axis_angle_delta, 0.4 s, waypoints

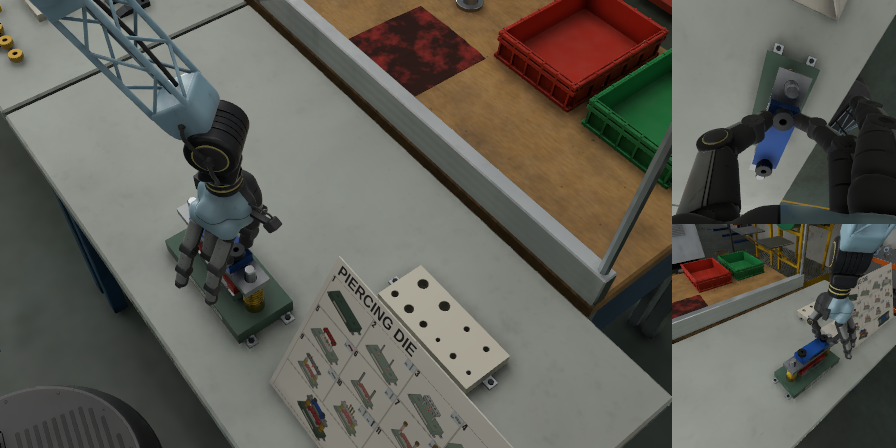R 566 -61 1018, 0 0 -100, -89 -46 0, 24, tips 0 -26 176, 30 94 177, 0 21 177, -30 101 174. Base. Camera 389 -820 2118, 26 54 -80, 90 -43 0

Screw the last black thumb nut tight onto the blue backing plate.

position: -0.1 0.0 0.1; rotation: -0.02 0.01 -1.00 19.9; gripper: 2.6; thumb: 0.0 -0.1 0.0; index: 0.0 0.0 0.0; middle: 0.0 0.1 0.0; ring: 0.0 0.0 0.0
